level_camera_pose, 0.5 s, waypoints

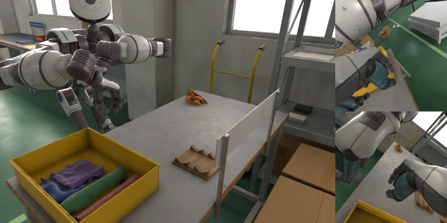R -248 431 942, -3 100 3, 63 0 78, 22, tips 22 37 153, 30 79 154, 6 80 155. L -349 432 1025, 2 100 -2, 63 0 78, 22, tips 21 -37 153, 30 -79 155, 6 -79 154. Base. Camera 1465, 0 42 91, 100 -1 0
R438608485497600503563500578022t500500500i500500500m500500500 L413608506502600498563500578022t500500500i500500500m500500500 B500500500

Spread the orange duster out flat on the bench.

R465602509511599505586488550040t500492500i500509500m500508500 L446600536501600500557499582035t500506500i500494500m500493500
